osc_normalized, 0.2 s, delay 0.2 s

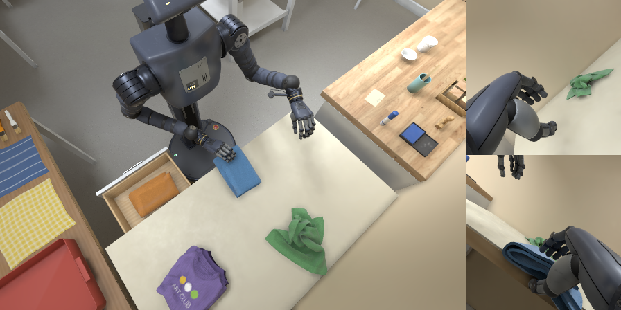R 361 -20 820, 75 24 -61, 58 18 79, 51, tips 15 12 125, 21 78 125, 4 78 125, -12 78 121, -27 86 110. L 521 235 986, 58 -27 -77, -70 33 -64, 46, tips 15 -16 124, 21 -77 125, 4 -78 125, -12 -78 122, -28 -80 109. Base. Camera 683 -291 1839, -29 26 -92, 63 77 2

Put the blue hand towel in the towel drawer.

[-0.005, 0.000, 0.009, 0.000, 0.000, 0.000, 0.22, 0.000, 0.017, 0.000, 0.000, -0.020, 0.000, 0.000, -0.020, 0.000, 0.000, -0.020, 0.000, 0.000, 0.000, 0.000, 0.000, 0.000, 0.000, 0.000, 0.000, 0.000, 0.04, 0.000, 0.000, 0.000, 0.000, 0.000, 0.000, 0.000, 0.000, 0.000, 0.000, 0.000, 0.000, 0.000, 0.000, 0.000, 0.000, 0.000, 0.000]
